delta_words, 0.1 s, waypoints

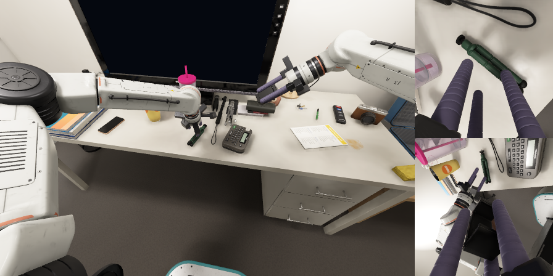R 204 316 517, -74 67 13, 67 69 26, 41. L -58 535 586, 4 92 39, 30 36 -88, 50. Camera 599, 0 72 70, 100 0 0

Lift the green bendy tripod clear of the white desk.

R left 1 down 1 tipaway 12 ccw 10 tipright 2 close 9 L left 3 up 3 near 5 tipnear 8 ccw 14 tipright 2
